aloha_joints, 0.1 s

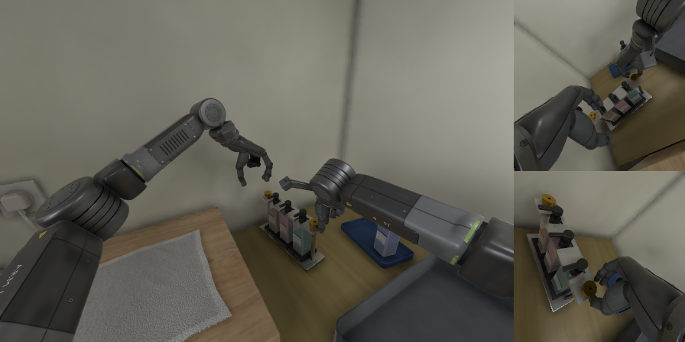R joints 106 -3 -89 57 -117 74 -121, 657 86 908, 0 -1 -100, 100 8 0, 28, tips 18 27 124, 23 69 126, 6 69 125, -10 41 66, -21 39 59. L joints 115 45 -79 66 102 -79 -17, 630 282 1041, -1 1 -100, -77 64 1, 54, tips 15 -12 124, 24 -81 125, 6 -81 125, -10 -41 66, -22 -39 60. Torso joints 176. Base. Head 25 14. Camera 172 41 1291, 82 41 -40, 42 -90 -7
[2.015, 0.790, -1.383, 1.145, 1.784, -1.385, -0.295, 0.57, 0.015, -0.012, 0.124, 0.024, -0.081, 0.125, 0.006, -0.081, 0.125, -0.010, -0.041, 0.066, -0.022, -0.039, 0.060, 1.854, -0.047, -1.549, 0.998, -2.037, 1.292, -2.115, 0.29, 0.018, 0.027, 0.124, 0.023, 0.069, 0.126, 0.006, 0.069, 0.125, -0.010, 0.041, 0.066, -0.021, 0.039, 0.059, 0.176, 0.000, 0.000, 0.000, 0.443, 0.251]

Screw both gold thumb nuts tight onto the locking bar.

[2.015, 0.790, -1.383, 1.145, 1.784, -1.385, -0.296, 0.57, 0.015, -0.011, 0.124, 0.025, -0.081, 0.125, 0.006, -0.082, 0.126, -0.010, -0.041, 0.066, -0.021, -0.039, 0.060, 1.854, -0.055, -1.549, 0.993, -2.038, 1.290, -2.109, 0.27, 0.025, 0.028, 0.124, 0.023, 0.070, 0.126, 0.006, 0.069, 0.125, -0.010, 0.041, 0.066, -0.021, 0.039, 0.059, 0.176, 0.000, 0.000, 0.000, 0.440, 0.251]
